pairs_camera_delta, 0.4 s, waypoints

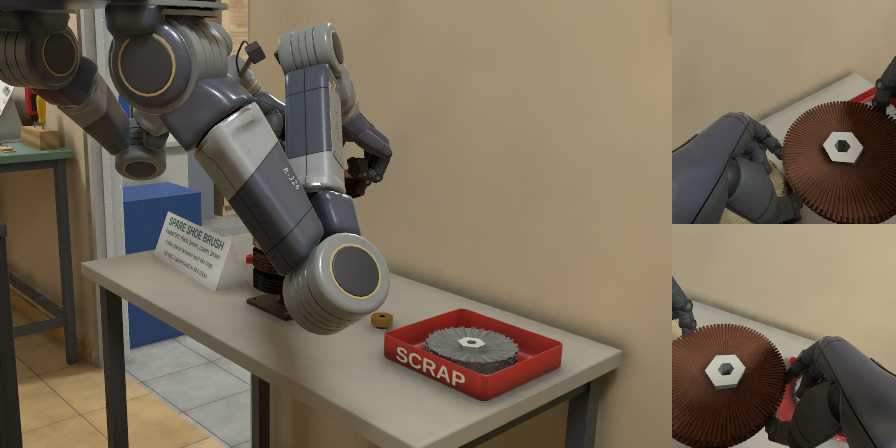R 13 -54 1112, -21 85 49, 83 -11 55, 25, tips 12 19 124, 14 75 125, 6 43 72, -10 40 65, -21 39 58. L -65 -83 1222, 18 98 -5, -82 12 -57, 25, tips 13 -20 124, 14 -75 125, 6 -44 73, -10 -40 65, -21 -39 58. Base. Camera 473, 2 -97 -23

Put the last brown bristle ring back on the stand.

R: position x=-44 y=-43 z=+155 rotation rx=+0.8 ry=-5.8 rz=-1.3 grip=-2 thumb thumb_x=+3 thumb_y=+1 thumb_z=+0 index index_x=+1 index_y=-1 index_z=+0 middle middle_x=+0 middle_y=+0 middle_z=+0 ring ring_x=+0 ring_y=+0 ring_z=+0 little little_x=+0 little_y=+0 little_z=+0 | L: position x=-51 y=-40 z=+141 rotation rx=+0.3 ry=-4.6 rz=-1.3 grip=-1 thumb thumb_x=+3 thumb_y=+0 thumb_z=+0 index index_x=+1 index_y=+1 index_z=+0 middle middle_x=+0 middle_y=+0 middle_z=+1 ring ring_x=+0 ring_y=+0 ring_z=+0 little little_x=+0 little_y=+0 little_z=+0 | base forward=+0 left=+0 turn_left=+0.0
